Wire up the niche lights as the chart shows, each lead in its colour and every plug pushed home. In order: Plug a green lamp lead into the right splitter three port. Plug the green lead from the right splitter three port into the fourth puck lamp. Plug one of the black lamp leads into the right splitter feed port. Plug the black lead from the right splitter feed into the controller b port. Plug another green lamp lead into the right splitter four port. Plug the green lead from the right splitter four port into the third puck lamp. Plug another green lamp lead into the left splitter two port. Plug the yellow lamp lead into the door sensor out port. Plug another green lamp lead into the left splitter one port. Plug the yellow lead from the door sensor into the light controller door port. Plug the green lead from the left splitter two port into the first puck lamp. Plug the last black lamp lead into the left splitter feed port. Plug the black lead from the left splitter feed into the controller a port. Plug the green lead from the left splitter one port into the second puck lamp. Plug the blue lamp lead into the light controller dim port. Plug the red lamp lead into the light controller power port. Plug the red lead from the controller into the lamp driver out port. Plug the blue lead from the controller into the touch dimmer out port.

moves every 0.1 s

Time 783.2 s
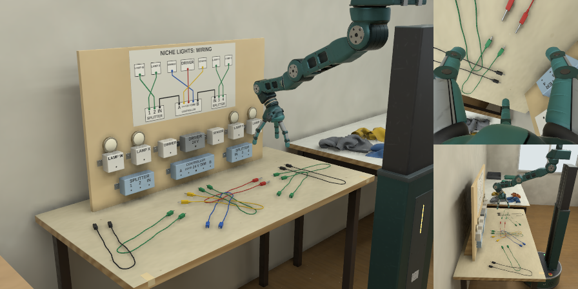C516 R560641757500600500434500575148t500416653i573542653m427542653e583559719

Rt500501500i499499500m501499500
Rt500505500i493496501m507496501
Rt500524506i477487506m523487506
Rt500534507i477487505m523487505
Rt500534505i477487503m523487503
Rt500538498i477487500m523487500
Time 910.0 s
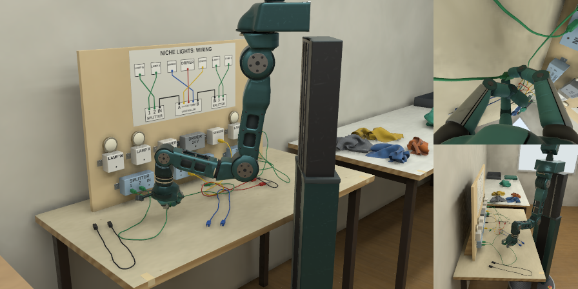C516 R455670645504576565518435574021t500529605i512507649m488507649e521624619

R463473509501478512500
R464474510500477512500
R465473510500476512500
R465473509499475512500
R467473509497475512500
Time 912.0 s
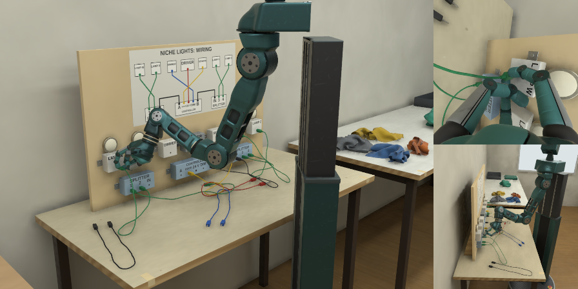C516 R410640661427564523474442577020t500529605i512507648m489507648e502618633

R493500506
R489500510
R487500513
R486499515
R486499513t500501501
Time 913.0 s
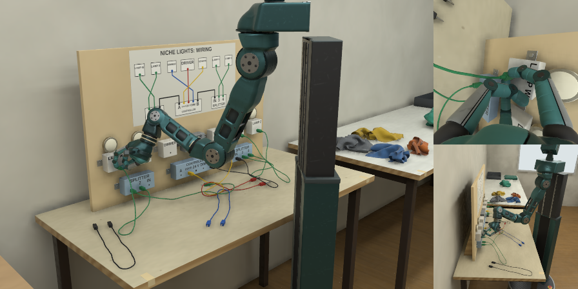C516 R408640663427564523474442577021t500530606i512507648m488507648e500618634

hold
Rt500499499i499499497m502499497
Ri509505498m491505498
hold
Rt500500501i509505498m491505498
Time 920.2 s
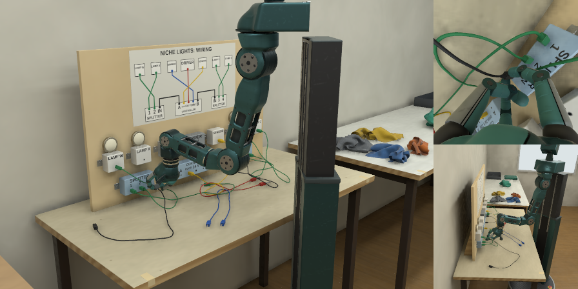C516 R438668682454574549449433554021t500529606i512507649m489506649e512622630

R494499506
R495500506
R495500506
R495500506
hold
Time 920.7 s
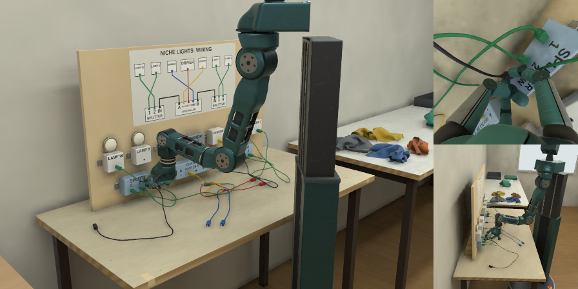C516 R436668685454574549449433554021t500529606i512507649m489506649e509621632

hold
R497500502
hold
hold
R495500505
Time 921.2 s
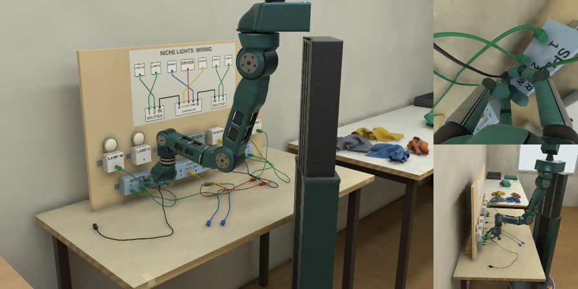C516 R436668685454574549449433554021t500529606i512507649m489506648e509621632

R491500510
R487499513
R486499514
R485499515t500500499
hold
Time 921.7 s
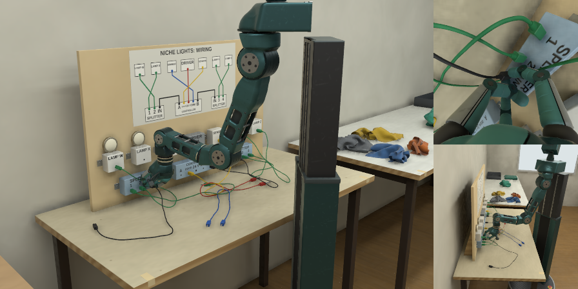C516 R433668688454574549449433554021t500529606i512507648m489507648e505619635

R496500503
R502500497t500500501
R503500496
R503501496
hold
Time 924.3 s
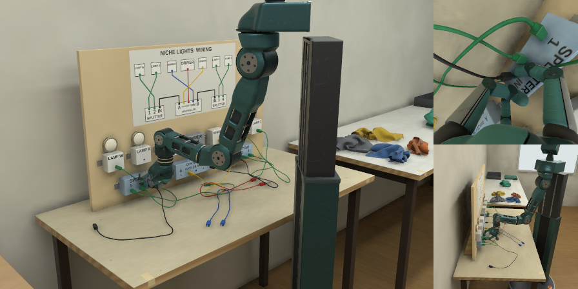C516 R433668688454574549449433554039t500529607i522513644m475514644e506619634

Rm500500505
Rm505497504
Rm509495503
Rm508495502
R497500503i501501501
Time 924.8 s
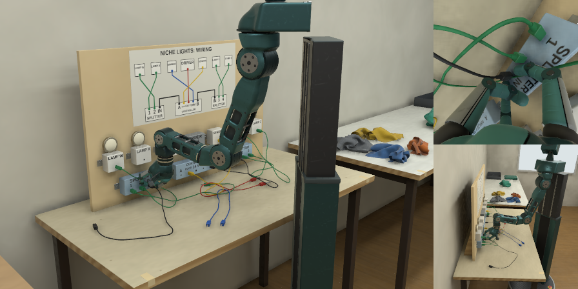C516 R433668688454574549449433554033t500529607i521512646m482510649e506619634

R502500499i503502502m499501499
R506500495i505503503m492504497
R505500495m493504499
R502500497i499500503m496502502
Ri497498503m500500504
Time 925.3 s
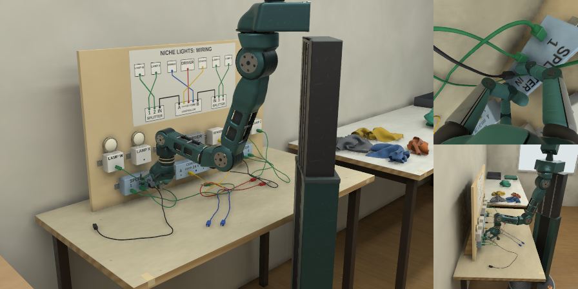C516 R434668687454574549449433554039t500529607i525514649m478513647e508620633

Ri496498503m502499504
hold
Ri498499501
Rm501499501
Ri489494500m510494501
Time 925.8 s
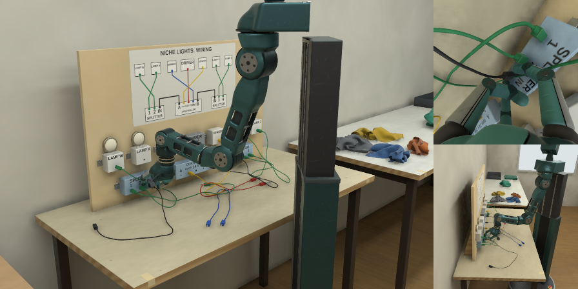C516 R434668686454574549449433554035t500529607i521512652m479512652e508620633

Ri481489490m519489490
Ri481489489m519489489
Ri481489488m519489488
Ri482489487m518489487
hold
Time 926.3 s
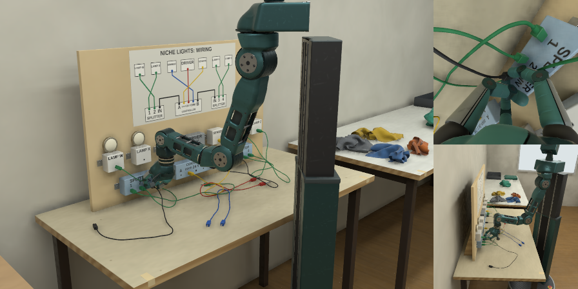C516 R434668687454574549449433554021t500529607i511507649m488507650e507620633

hold
hold
Rt500500499
Rt500500498
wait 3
R503500497
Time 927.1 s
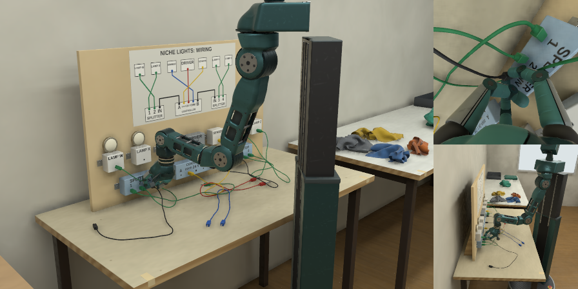C516 R434668687454574549449433554021t500529605i511507649m488507650e507620633

R505500494
R507500492
R510500489
R511500487
R509499490
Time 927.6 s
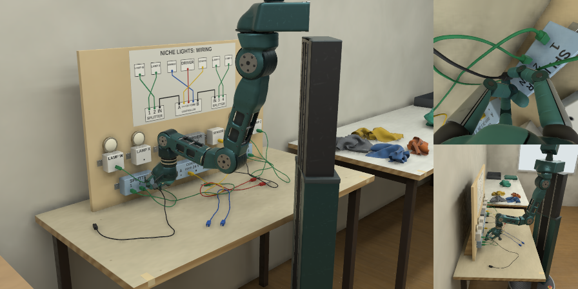C516 R437668683454574549449433554021t500529605i511506649m488507650e511622630

R508499492
R508501492
R509501490
R512500487
R512499487
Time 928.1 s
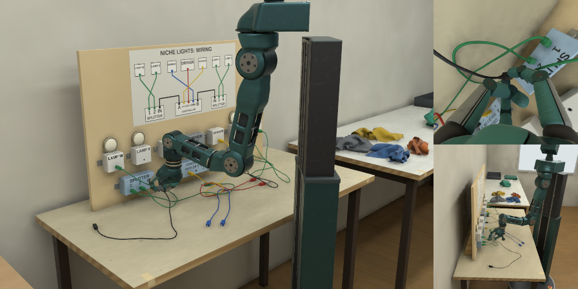C516 R442668678454574549449433554021t500529605i511506649m488507650e517623626

R511500488
R508500491
R505500494
hold
R501500499
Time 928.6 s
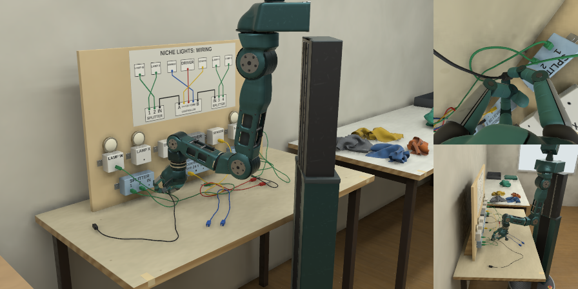C516 R446668673454574549449433554021t500529605i511506649m488507650e521624623

hold
hold
R500496503
R499492506
R495491510
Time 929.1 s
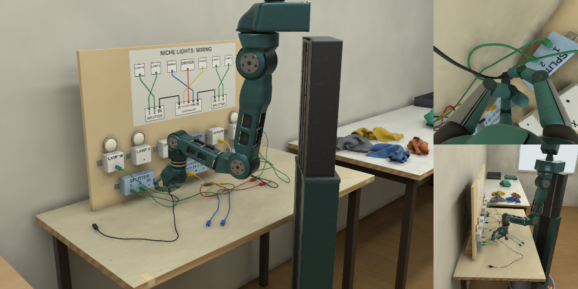C516 R446666675454574549449433554021t500529605i511506649m488507650e521624624

R490494514
R486500515
R485506512
R488508508
R492507506
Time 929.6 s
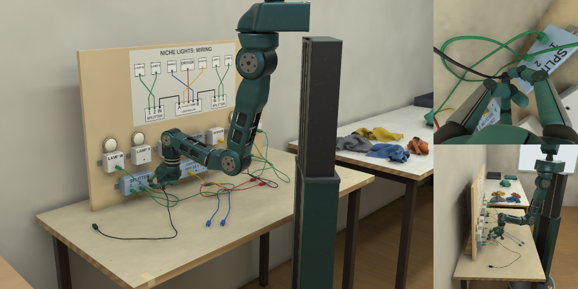C516 R440667681454574549449433554021t500529605i511506649m488507650e513622629

R494504505
R494501505
R494499506
R495500506
R495500506
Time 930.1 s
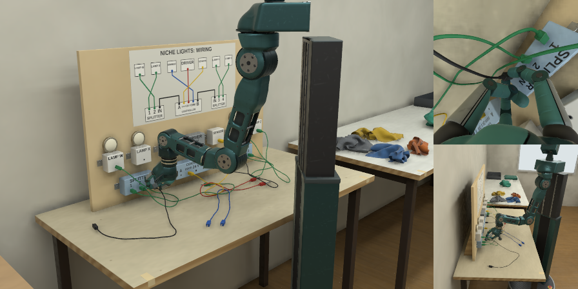C516 R437668684454574549449433554021t500529605i511506649m488507650e510621631

R495500505
R497500503
hold
hold
R499500501
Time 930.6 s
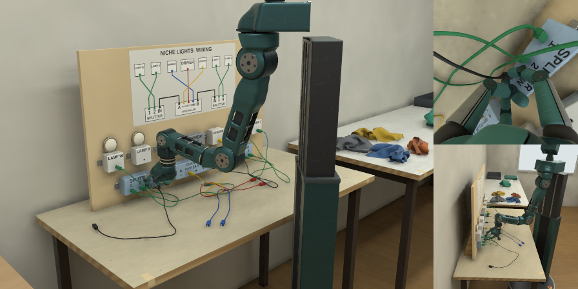C516 R436668685454574549449433554021t500529605i511506649m488507649e509621632

R498500502
R495500506
R491500510
R487499513
R487500514t500500501
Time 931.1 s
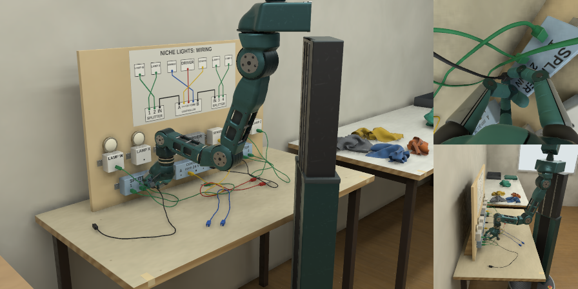C516 R434668687455575549449434554021t500529605i511506648m488507649e506620634

R487499514t500500502
R491499510
R496499504
R501499499
R501499498t500500499
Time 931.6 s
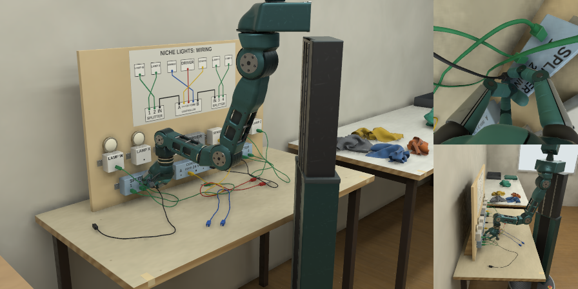C516 R434668687454574549449433554021t500529607i511506648m488507649e507620634

hold
hold
Rt500500499i499499497m501499497
Ri509505498m491505498
Rt500500501m491505498
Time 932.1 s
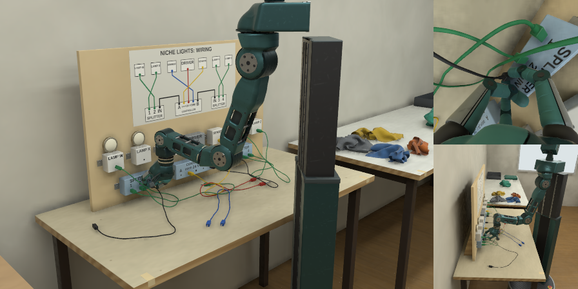C516 R434668687454574549449433554024t500529605i513507647m486508648e507620633

Ri509505498m491505498
Ri509505502m493504502
Ri503502504m498501504
Ri498499504m502499504
Ri497498503m503498503
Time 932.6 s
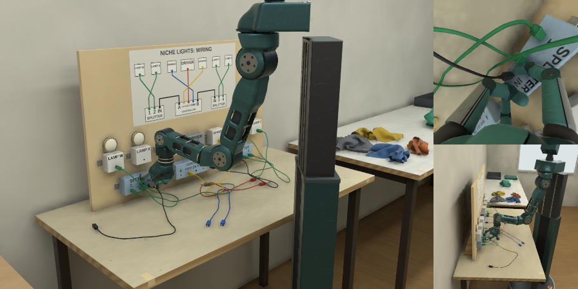C516 R434668687454574549449433554038t500529606i523513650m477513650e507620633

Ri498499503m503499502
hold
hold
hold
R506494495
R513488487
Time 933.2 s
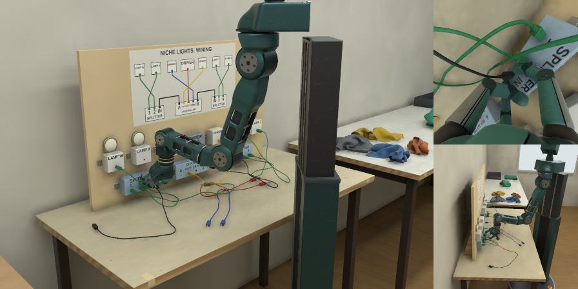C516 R434667686454574549449433554035t500529607i521512653m479512652e508620633

R522482473
R524478460499501500500
R505486449499504500500
R480498444499505500500
R461506445499505499500
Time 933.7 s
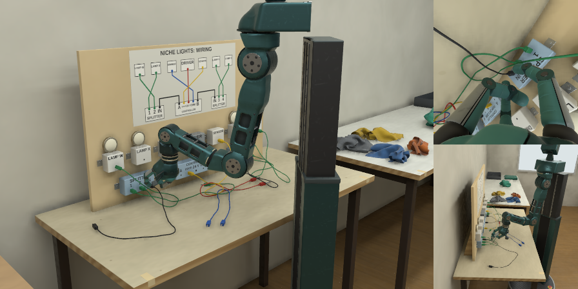C516 R439660664456574550452433557035t500529607i521512653m479512652e515623624

R452508449499505499500
R449508451499505499500
R449507453498504500500
R448506453498504500500
R448506455499503500500
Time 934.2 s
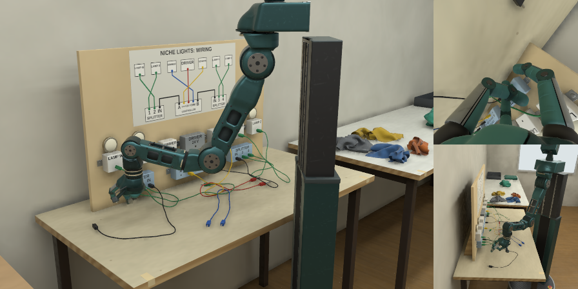C516 R415664641462576553456435561035t500529606i521512653m479512652e492615618

R452505459499503500500
R459505466498502500500
R472503477498501500500
R485500487499501500500
R494499495
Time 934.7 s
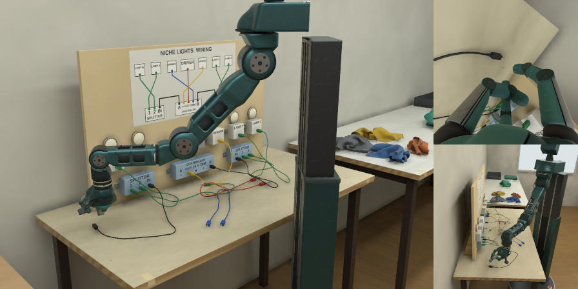C516 R395666623465576554459435564035t500529607i521512653m480512652e472601611

hold
hold
hold
hold
hold
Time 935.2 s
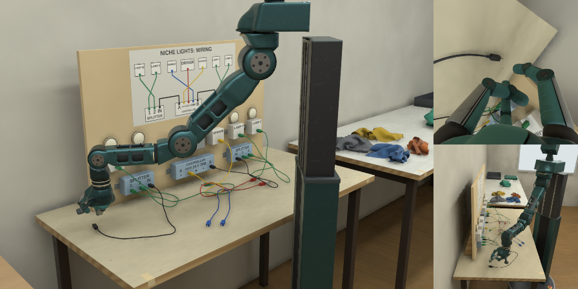C516 R394666622465577554459436565035t500529607i521512653m480512652e471600611

R500503500
R500509500e500508500
R500514500e500516500
R500515500e501518500
R499509500e500511500
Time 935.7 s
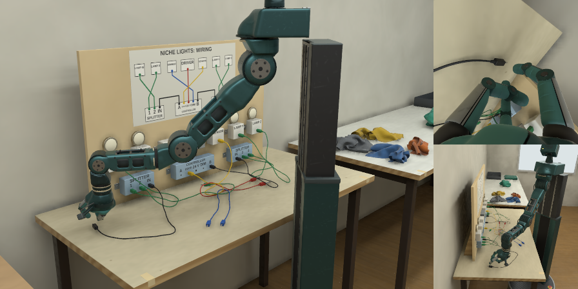C516 R394670622465577554459436565035t500529606i521512653m480512652e471605611

hold
hold
R501500500
hold
hold
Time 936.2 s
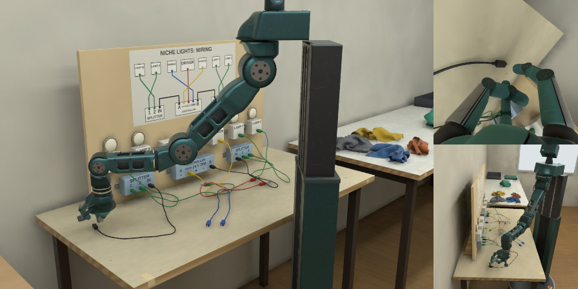C516 R394672622465577554459436565035t500529606i521512653m480512652e471607611

R500505499500499500500
R500510499
R500515500
R500517500
R500516500
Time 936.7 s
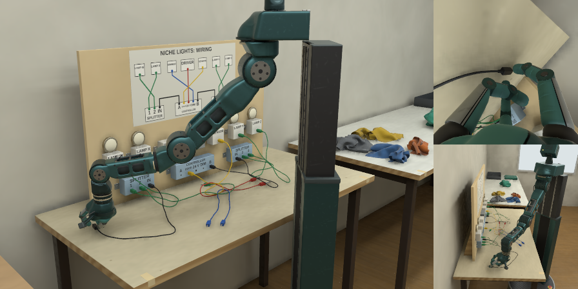C516 R394678622465576554458436564035t500529607i521512653m480512652e470605610

R500512500
R500506500
hold
hold
Ri491495500m509495501
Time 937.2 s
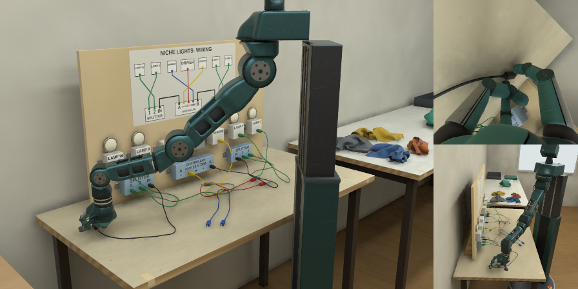C516 R394681622465576554458436564034t500529607i521512653m480512652e469604610

R501500500500500499500i482489492m518489491
Ri481489489m519489489
R500501500i481489488m519489488
Ri482489487m518489487
R500500500
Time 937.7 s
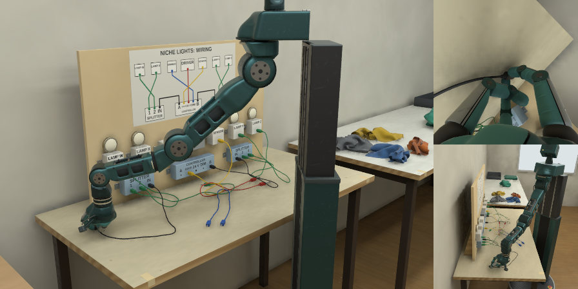C516 R394681622465577554458436564021t500529607i512507650m488507649e468603610

hold
hold
Rt500500498
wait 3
R501495499
R503489498
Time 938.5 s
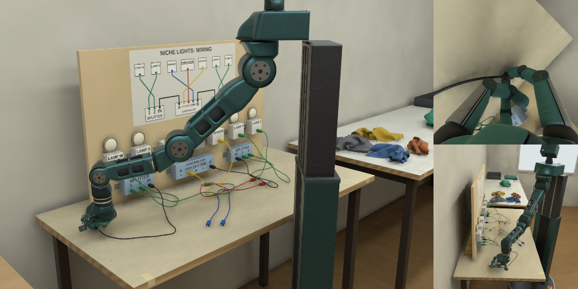C516 R394680621465577554458436564021t500529605i512507649m488507649e469604610

R509481496502499501500
R518475496504499502500
R529473500506499503500
R538473505507499503500
R548476514508498503500
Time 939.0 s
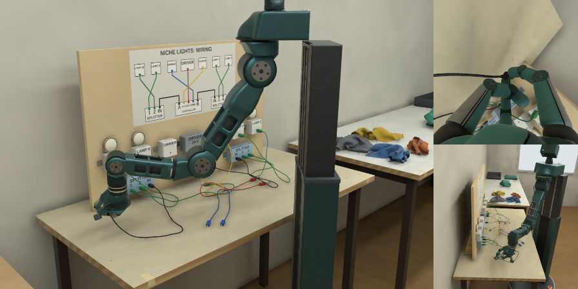C516 R406668621461572558459430559021t500529605i512507649m488507649e485617610

R554479522509498502500
R558484529508498502500
R559488535507498502500
R557491541507498501500
R555494545506498500500
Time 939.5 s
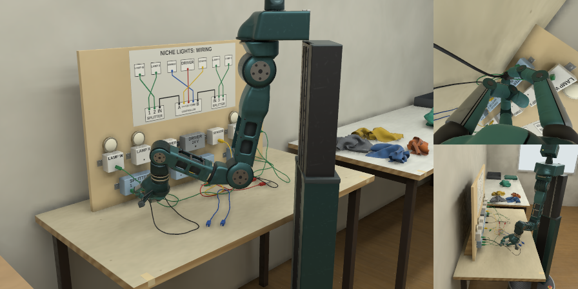C516 R435659638456562564459422547021t500529605i512507649m488507649e516629617

R552497548505498499500
R549499550504498499500
R546501552503498498500
R543503554502498497500
R538505555501498496500
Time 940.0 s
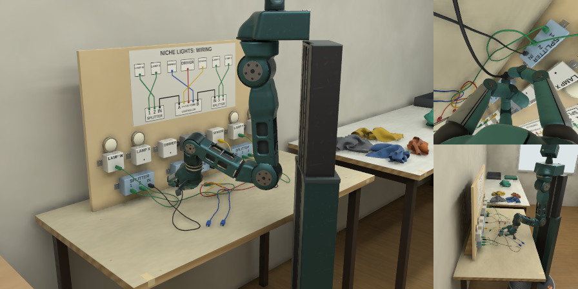C516 R461659665454560565455421541021t500529605i512507649m488507649e539630616

R532506556500498496500
R525508560498499494500
R518511564497499492500
R506514564496499491500
R494515559495500491500
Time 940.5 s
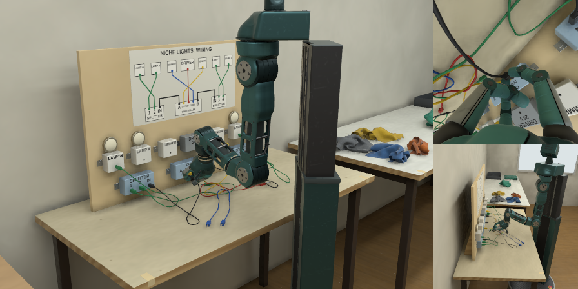C516 R473664697459568561445428543021t500529605i512507649m488507649e528630621

R488511543496500494500
R488507526498500496500
R492504511
R496501504
R497499502
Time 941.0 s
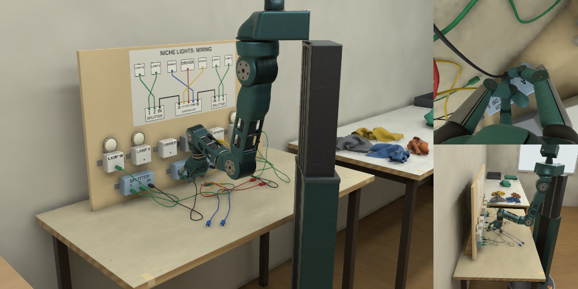C516 R468668710463573558440434545021t500529605i512507649m488507649e518628634

R496499504
R495500506
R494500506
R494500505
R495500505
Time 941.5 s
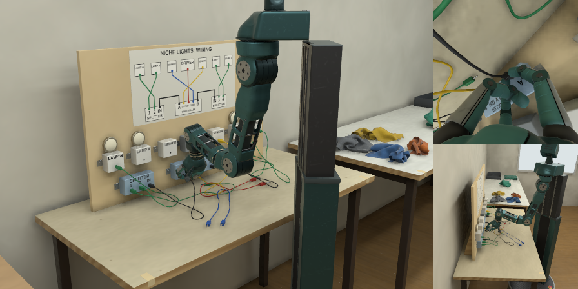C516 R466668713464573558440434545021t500529605i512507649m488507649e516628636

hold
R497499503500500501500
hold
hold
R493500507
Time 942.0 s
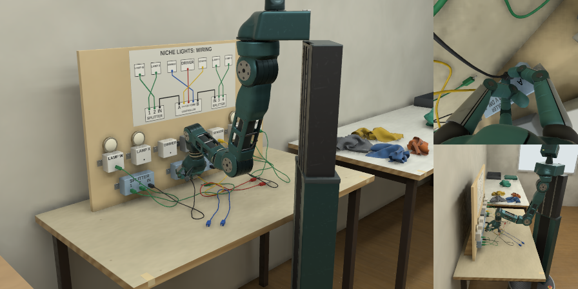C516 R465668713463573558440434546021t500529605i512507649m488507649e516627637

R489500512
R487500514
R485499515t500500501
R487499513
R489499512t500500502
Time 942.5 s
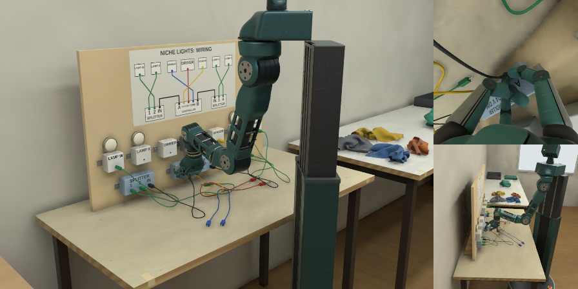C516 R464668715464574557440435547021t500529605i511507648m488507648e513626640

R494499506
R498499501
R499499500
hold
hold
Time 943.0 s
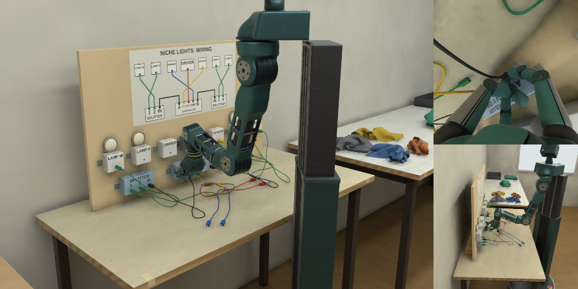C516 R464668715463573558441434546021t500529607i511507648m488507649e515627638

Rt500500498i499499497m502499497
Ri509505498m491505498
Rt500500499
Rt500500501i509505498m491505498
Ri509505502m492505502
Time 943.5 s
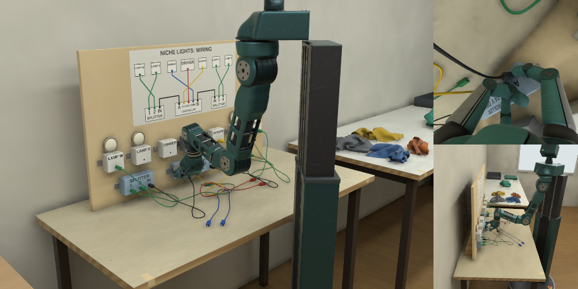C516 R463668715463573558441434546034t500529606i520512646m479512646e514627639

Ri503502504m497501504
R501500500i498499504m502499504
Ri497498503m503498503
Ri498499502m503498502
Ri499500502
Rm501500501
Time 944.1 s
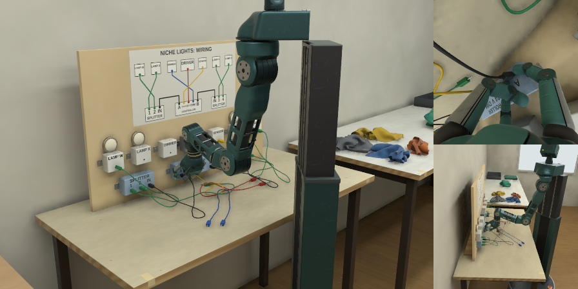C516 R464668715463573558441434546035t500529606i521512651m479512651e514627639

Rm500500501
R501499499
R504495495
R510490492499497500500
R521485492498490500500
R531482495496483501500
